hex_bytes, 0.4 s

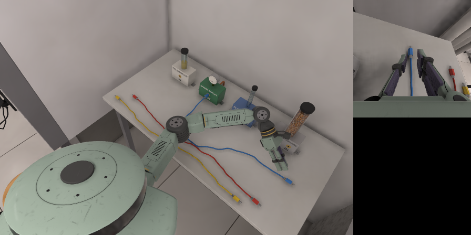R 466 960 452, 43 58 -69, -65 -34 -68, 25. Base. Camera 1026, 0 80 59, 100 0 0

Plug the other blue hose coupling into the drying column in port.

7B47D9894800800800CB6800800800
